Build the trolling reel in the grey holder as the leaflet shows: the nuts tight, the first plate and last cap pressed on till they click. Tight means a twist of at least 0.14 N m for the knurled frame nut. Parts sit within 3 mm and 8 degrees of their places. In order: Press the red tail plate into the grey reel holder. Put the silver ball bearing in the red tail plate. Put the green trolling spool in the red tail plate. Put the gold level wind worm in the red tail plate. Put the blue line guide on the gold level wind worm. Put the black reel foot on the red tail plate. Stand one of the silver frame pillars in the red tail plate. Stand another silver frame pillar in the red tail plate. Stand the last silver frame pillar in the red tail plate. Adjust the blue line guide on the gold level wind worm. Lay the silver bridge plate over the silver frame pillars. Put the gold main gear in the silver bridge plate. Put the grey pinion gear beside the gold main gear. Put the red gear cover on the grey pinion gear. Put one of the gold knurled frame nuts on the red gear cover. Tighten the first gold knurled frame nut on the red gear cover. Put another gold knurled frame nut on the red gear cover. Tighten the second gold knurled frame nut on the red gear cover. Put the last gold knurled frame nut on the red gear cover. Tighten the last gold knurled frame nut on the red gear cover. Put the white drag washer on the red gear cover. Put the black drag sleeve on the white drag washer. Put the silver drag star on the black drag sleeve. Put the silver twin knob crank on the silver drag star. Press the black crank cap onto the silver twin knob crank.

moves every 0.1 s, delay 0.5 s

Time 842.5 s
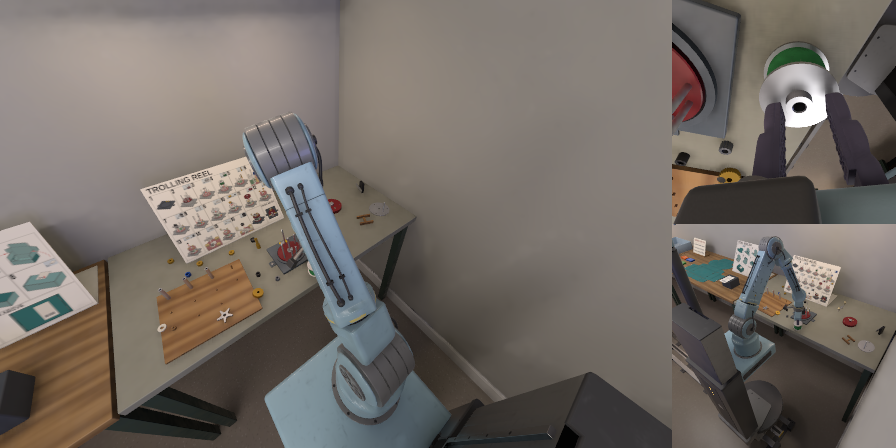C544 R478667370500600501593500462030e477543334

hold
R500500500500500500484
hold
hold
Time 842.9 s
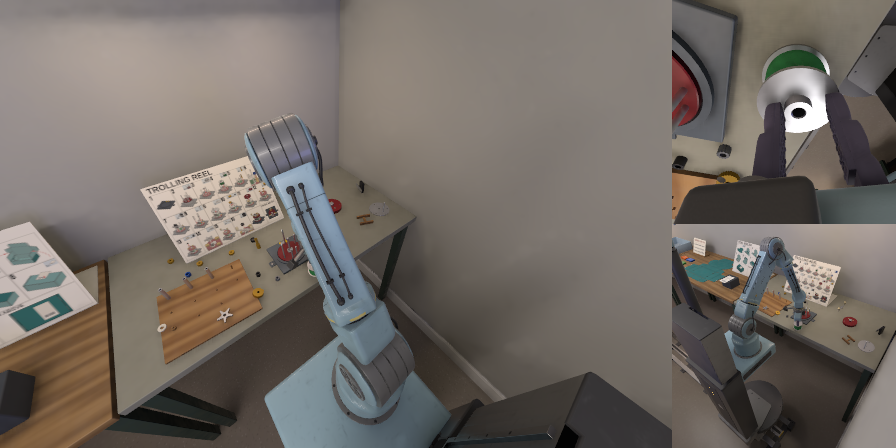C544 R479667370500600501593500462030e477543335

hold
hold
hold
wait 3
R500499500500500500490
